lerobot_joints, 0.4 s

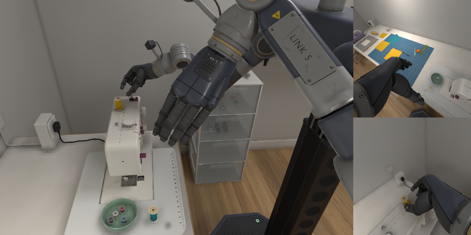R joints 24 41 -45 106 -9 -92 100, 599 -180 354, 65 32 -69, 45 -89 1, 26, tips 15 18 125, 15 75 125, 6 44 74, -10 40 66, -21 39 60. L joints 59 100 -48 106 78 -113 103, 459 255 518, 21 -36 -91, -60 -78 17, 96, tips 15 12 123, 21 -106 124, 4 -106 125, -13 -107 122, -28 -104 102. Torso joints 674. Camera 505 656 770, -9 -83 -55, -99 10 1
{"right_j1.pos": 24.0, "right_j2.pos": 40.8, "right_j3.pos": -44.9, "right_j4.pos": 106.3, "right_j5.pos": -8.6, "right_j6.pos": -92.1, "right_j7.pos": 100.1, "right_grip.pos": 27, "right_thumb_x.pos": 14.8, "right_thumb_y.pos": 18.0, "right_thumb_z.pos": 124.6, "right_index_x.pos": 15.3, "right_index_y.pos": 75.0, "right_index_z.pos": 125.5, "right_middle_x.pos": 6.0, "right_middle_y.pos": 43.6, "right_middle_z.pos": 74.5, "right_ring_x.pos": -10.1, "right_ring_y.pos": 40.0, "right_ring_z.pos": 66.1, "right_little_x.pos": -21.4, "right_little_y.pos": 39.0, "right_little_z.pos": 59.6, "left_j1.pos": 58.5, "left_j2.pos": 99.8, "left_j3.pos": -48.0, "left_j4.pos": 106.5, "left_j5.pos": 78.5, "left_j6.pos": -113.4, "left_j7.pos": 103.3, "left_grip.pos": 100, "left_thumb_x.pos": 15.0, "left_thumb_y.pos": 11.9, "left_thumb_z.pos": 123.1, "left_index_x.pos": 21.1, "left_index_y.pos": -105.6, "left_index_z.pos": 124.2, "left_middle_x.pos": 4.0, "left_middle_y.pos": -106.2, "left_middle_z.pos": 125.3, "left_ring_x.pos": -12.6, "left_ring_y.pos": -106.9, "left_ring_z.pos": 121.5, "left_little_x.pos": -28.2, "left_little_y.pos": -104.3, "left_little_z.pos": 102.2, "t1.pos": 673.8}

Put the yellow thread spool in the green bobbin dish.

{"right_j1.pos": 23.5, "right_j2.pos": 40.7, "right_j3.pos": -44.8, "right_j4.pos": 105.5, "right_j5.pos": -9.2, "right_j6.pos": -91.9, "right_j7.pos": 101.1, "right_grip.pos": 28, "right_thumb_x.pos": 14.7, "right_thumb_y.pos": 18.1, "right_thumb_z.pos": 124.6, "right_index_x.pos": 15.2, "right_index_y.pos": 75.1, "right_index_z.pos": 125.5, "right_middle_x.pos": 5.9, "right_middle_y.pos": 43.6, "right_middle_z.pos": 74.6, "right_ring_x.pos": -10.2, "right_ring_y.pos": 40.1, "right_ring_z.pos": 65.4, "right_little_x.pos": -20.6, "right_little_y.pos": 39.0, "right_little_z.pos": 59.7, "left_j1.pos": 58.5, "left_j2.pos": 99.8, "left_j3.pos": -47.9, "left_j4.pos": 106.5, "left_j5.pos": 78.5, "left_j6.pos": -113.3, "left_j7.pos": 103.3, "left_grip.pos": 100, "left_thumb_x.pos": 15.0, "left_thumb_y.pos": 11.9, "left_thumb_z.pos": 123.1, "left_index_x.pos": 21.1, "left_index_y.pos": -105.6, "left_index_z.pos": 124.2, "left_middle_x.pos": 4.0, "left_middle_y.pos": -106.2, "left_middle_z.pos": 125.3, "left_ring_x.pos": -12.6, "left_ring_y.pos": -106.9, "left_ring_z.pos": 121.5, "left_little_x.pos": -28.2, "left_little_y.pos": -104.3, "left_little_z.pos": 102.2, "t1.pos": 673.8}
